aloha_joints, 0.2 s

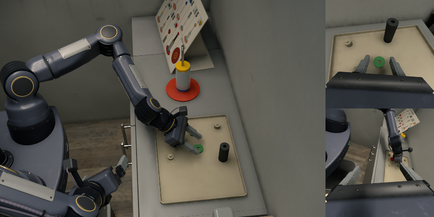R joints 28 0 4 118 38 72 28, 347 -193 271, 16 81 -57, 89 13 43, 110. L joints 24 80 57 96 43 -52 73, 630 20 37, 70 -22 -68, -30 -95 0, 56. Torso joints 506. Base. Camera 478 -696 1074, 4 65 -76, 99 -11 -4
[0.426, 1.388, 1.001, 1.667, 0.756, -0.908, 1.281, 0.51, 0.492, -0.007, 0.070, 2.064, 0.655, 1.263, 0.491, 1.00, 0.506, 0.000, 0.000, 0.000]

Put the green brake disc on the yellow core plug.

[0.423, 1.419, 0.983, 1.639, 0.725, -0.890, 1.289, 0.51, 0.492, -0.007, 0.070, 2.064, 0.655, 1.264, 0.490, 1.00, 0.506, 0.000, 0.000, 0.000]
